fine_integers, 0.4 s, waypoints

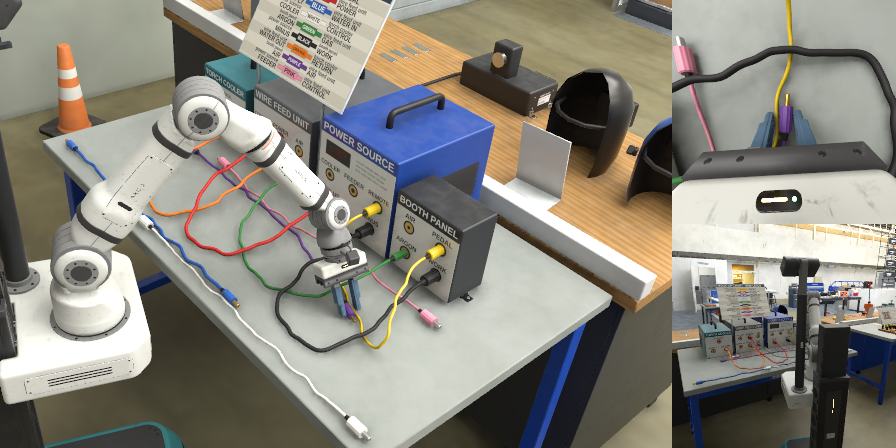R 597 -146 19, 14 -37 -92, -98 -17 -9, 28. Base. Camera 35 -1289 1162, 33 74 -59, 93 -36 7
59744,-14625,1909,22001,-18943,5290,2763,0,0,0

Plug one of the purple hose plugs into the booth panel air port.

59833,-14756,1407,21726,-18367,4484,2759,-4,2,1
